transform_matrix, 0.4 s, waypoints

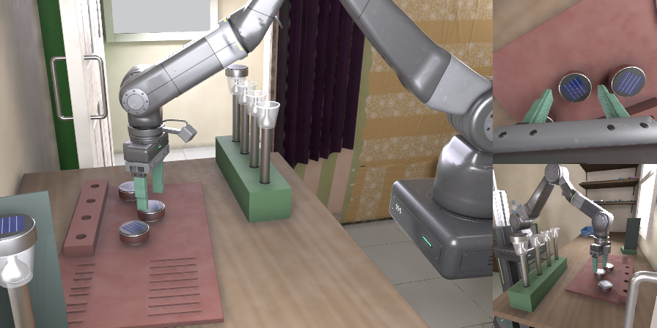R 680 -130 61, 0 0 -100, 35 93 0, 70. Camera 629 818 527, -14 -91 -39, -99 14 1
matrix: -0.935 0.355 0.003 0.680 0.355 0.935 0.000 -0.130 -0.003 0.001 -1.000 0.061; gripper: 0.070

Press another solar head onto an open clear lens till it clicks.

matrix: -0.935 0.355 0.003 0.680 0.355 0.935 0.000 -0.129 -0.002 0.001 -1.000 0.030
